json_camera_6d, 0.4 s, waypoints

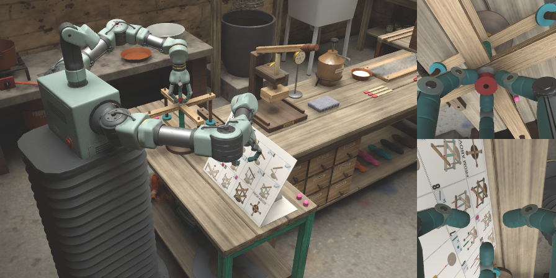R 124 81 1603, 0 83 55, -99 -6 9, 42, tips 0 -29 133, 25 14 133, -25 15 133. L -128 -184 1953, 0 83 56, -82 32 -47, 23, tips 0 20 146, 18 -9 146, -16 -9 146. Base. Camera 1959, -1 -83 -56
{"right": {"position": [0.124, 0.081, 1.603], "rotation": [-0.106, 0.552, -0.827, -0.994, -0.058, 0.089], "gripper": 0.042, "thumb": [0.000, -0.029, 0.133], "index": [0.025, 0.014, 0.133], "middle": [-0.025, 0.015, 0.133]}, "left": {"position": [-0.128, -0.184, 1.953], "rotation": [0.573, 0.458, -0.680, -0.820, 0.323, -0.473], "gripper": 0.023, "thumb": [0.000, 0.020, 0.146], "index": [0.018, -0.009, 0.146], "middle": [-0.016, -0.009, 0.146]}, "base": [0.000, 0.000, 0.000]}

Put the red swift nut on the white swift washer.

{"right": {"position": [0.125, 0.081, 1.603], "rotation": [-0.112, 0.548, -0.829, -0.994, -0.056, 0.097], "gripper": 0.042, "thumb": [0.000, -0.029, 0.133], "index": [0.025, 0.014, 0.133], "middle": [-0.025, 0.015, 0.133]}, "left": {"position": [-0.127, -0.183, 1.953], "rotation": [0.988, 0.085, -0.130, -0.155, 0.552, -0.819], "gripper": 0.029, "thumb": [0.000, 0.022, 0.145], "index": [0.020, -0.011, 0.146], "middle": [-0.018, -0.011, 0.146]}, "base": [0.000, 0.000, 0.001]}
